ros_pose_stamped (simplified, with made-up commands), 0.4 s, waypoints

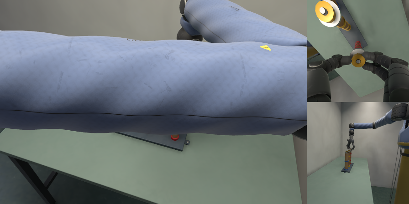R 43 -857 253, 1 0 -100, -10 -99 0, 24, tips 0 -25 158, 15 20 160, -15 22 160. Base. Camera -330 -358 859, 51 -49 -71, -68 -74 2
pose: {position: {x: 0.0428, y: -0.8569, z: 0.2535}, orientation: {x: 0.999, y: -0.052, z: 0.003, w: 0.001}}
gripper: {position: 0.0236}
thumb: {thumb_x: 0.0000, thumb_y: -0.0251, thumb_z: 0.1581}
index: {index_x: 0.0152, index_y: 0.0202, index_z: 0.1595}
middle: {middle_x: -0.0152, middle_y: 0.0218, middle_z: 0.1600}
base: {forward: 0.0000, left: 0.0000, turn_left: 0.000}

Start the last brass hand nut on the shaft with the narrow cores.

pose: {position: {x: 0.0417, y: -0.8566, z: 0.2522}, orientation: {x: 0.996, y: -0.089, z: 0.001, w: -0.002}}
gripper: {position: 0.0089}
thumb: {thumb_x: 0.0000, thumb_y: -0.0185, thumb_z: 0.1558}
index: {index_x: 0.0152, index_y: 0.0146, index_z: 0.1574}
middle: {middle_x: -0.0152, middle_y: 0.0153, middle_z: 0.1578}
